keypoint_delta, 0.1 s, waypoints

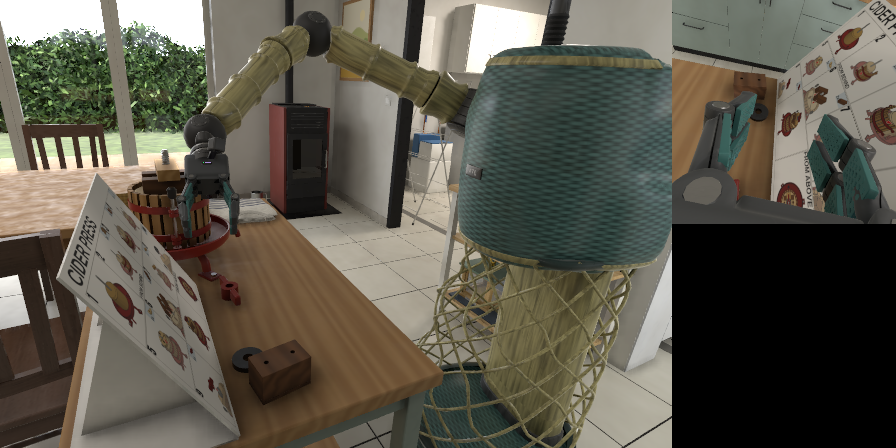R -213 245 644, 25 54 -80, -95 0 -30, 65. Camera 1239, 2 35 94, 100 -4 0

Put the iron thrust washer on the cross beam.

R518537468507499507509500500
